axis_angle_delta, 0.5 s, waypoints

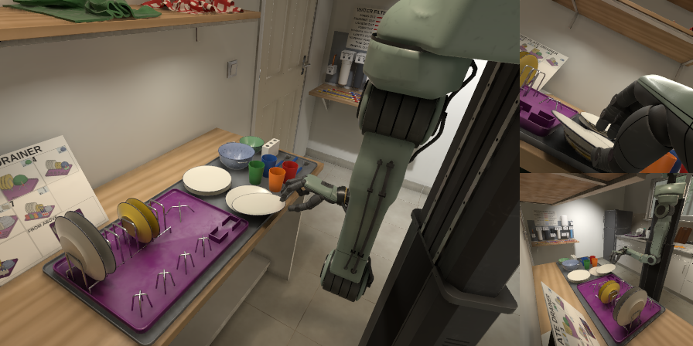R 230 -346 86, 72 -2 -70, 67 -25 70, 24, tips 20 34 148, 31 77 150, 8 77 150, -13 48 79. Base. Camera 243 544 726, 9 -85 -52, -98 -16 9

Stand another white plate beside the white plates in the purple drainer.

position: 2.1 -0.1 -2.4; rotation: 0.14 -0.98 -0.14 4.2; thumb: -0.1 0.1 0.0; index: 0.0 0.1 0.0; middle: 0.0 0.1 0.0; ring: 0.0 0.0 0.0
